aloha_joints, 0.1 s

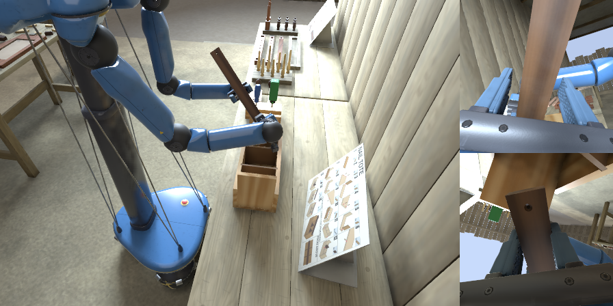R joints -13 22 77 61 -96 -114, 507 84 238, -23 84 -50, -77 -47 -44, 39. L joints 19 -7 91 120 -96 56, 422 128 338, 23 -84 50, -76 -47 -44, 65. Torso joints 756. Base. Camera 556 -886 993, -13 71 -69, 98 17 -1
[0.329, -0.116, 1.587, 2.087, -1.672, 0.984, 0.69, -0.232, 0.387, 1.335, 1.058, -1.674, -1.985, 0.42, 0.756, 0.000, 0.000, 0.000]

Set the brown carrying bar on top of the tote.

[0.406, -0.102, 1.530, 2.078, -1.760, 0.984, 0.69, -0.216, 0.392, 1.337, 1.065, -1.692, -1.984, 0.31, 0.756, 0.000, 0.000, 0.000]
